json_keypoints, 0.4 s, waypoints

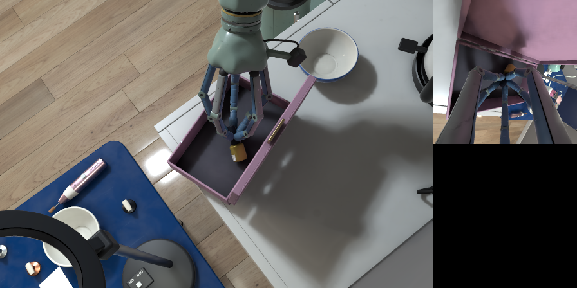R 586 -39 822, 54 -6 -84, 38 -87 31, 11, tips 0 -11 191, 11 -4 190, 6 8 190, -8 12 191, -14 -5 191. Camera 846 62 1528, -31 -17 -94, -15 98 -13
{"arm": {"points": [520.3, -32.0, 922.7, 579.7, -25.5, 817.4, 591.5, -52.9, 827.1], "thumb": [0.0, -11.2, 190.7], "index": [11.3, -3.7, 189.7], "middle": [6.0, 8.3, 190.4], "ring": [-8.4, 11.6, 190.5], "little": [-14.5, -4.7, 191.5]}}

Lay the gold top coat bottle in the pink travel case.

{"arm": {"points": [514.9, -34.8, 910.9, 572.9, -26.3, 804.7, 586.5, -57.8, 815.7], "thumb": [0.0, -13.3, 190.9], "index": [13.6, -4.8, 190.7], "middle": [7.5, 11.0, 191.0], "ring": [-9.8, 13.1, 191.0], "little": [-16.8, -5.5, 191.8]}}
